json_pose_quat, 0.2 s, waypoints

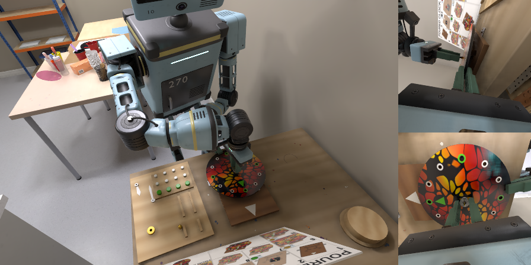R 523 -50 62, 0 0 -100, -100 9 0, 21. L 413 -47 34, 100 -8 0, 0 -1 -100, 6. Base. Camera 873 -361 685, -65 33 -69, 51 85 -8
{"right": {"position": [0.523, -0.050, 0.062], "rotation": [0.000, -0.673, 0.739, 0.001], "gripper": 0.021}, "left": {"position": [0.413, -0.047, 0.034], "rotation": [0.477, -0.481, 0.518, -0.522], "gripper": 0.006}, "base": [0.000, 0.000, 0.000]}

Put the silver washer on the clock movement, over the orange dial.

{"right": {"position": [0.523, -0.050, 0.056], "rotation": [0.007, -0.673, 0.739, -0.001], "gripper": 0.010}, "left": {"position": [0.413, -0.047, 0.033], "rotation": [0.474, -0.484, 0.518, -0.523], "gripper": 0.000}}
